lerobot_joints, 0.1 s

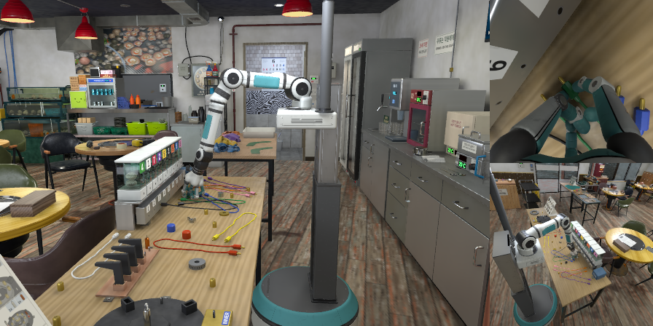R joints -19 75 90 -116 15 -34, 634 135 832, 42 -10 -90, -88 20 -43, 39, tips 0 28 100, 14 -3 145, 16 22 108, -16 22 108, -13 -2 144. Torso joints 919. Base. Camera 138 2019 1418, 10 -97 -21, -100 -10 -1
{"j1.pos": -18.8, "j2.pos": 75.0, "j3.pos": 89.8, "j4.pos": -116.0, "j5.pos": 14.8, "j6.pos": -33.9, "grip.pos": 25, "thumb_x.pos": 0.0, "thumb_y.pos": 27.8, "thumb_z.pos": 99.8, "index_x.pos": 14.1, "index_y.pos": -3.2, "index_z.pos": 144.5, "middle_x.pos": 15.7, "middle_y.pos": 22.2, "middle_z.pos": 107.9, "ring_x.pos": -16.1, "ring_y.pos": 22.3, "ring_z.pos": 108.3, "little_x.pos": -12.6, "little_y.pos": -2.4, "little_z.pos": 143.7, "t1.pos": 919.2, "forward.pos": 0.0, "left.pos": 0.0, "turn_left.pos": 0.0}

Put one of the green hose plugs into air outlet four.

{"j1.pos": -18.7, "j2.pos": 75.4, "j3.pos": 89.5, "j4.pos": -116.2, "j5.pos": 14.6, "j6.pos": -33.8, "grip.pos": 25, "thumb_x.pos": 0.0, "thumb_y.pos": 27.7, "thumb_z.pos": 99.4, "index_x.pos": -0.3, "index_y.pos": -0.4, "index_z.pos": 137.0, "middle_x.pos": 15.8, "middle_y.pos": 22.2, "middle_z.pos": 108.0, "ring_x.pos": -16.1, "ring_y.pos": 22.3, "ring_z.pos": 108.3, "little_x.pos": 2.5, "little_y.pos": -0.1, "little_z.pos": 134.0, "t1.pos": 918.9, "forward.pos": 0.0, "left.pos": 0.0, "turn_left.pos": 0.0}
